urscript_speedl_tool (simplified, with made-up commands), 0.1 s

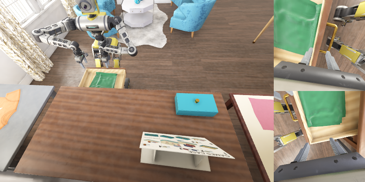R -558 800 896, 1 100 0, -9 0 -100, 67. L -361 892 972, 0 100 -9, 9 9 99, 44. Base. Camera 1674, -5 82 57, 100 6 0

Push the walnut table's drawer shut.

right: speedl(in_tool([-0.099, 0.035, -0.106, 0.00, 0.00, 0.00]), a=5)
right: rq_move(99)
left: speedl(in_tool([0.086, 0.101, 0.012, 0.09, -0.03, 0.00]), a=5)
left: rq_move(153)
set_base([0.000, 0.000, 0.00])
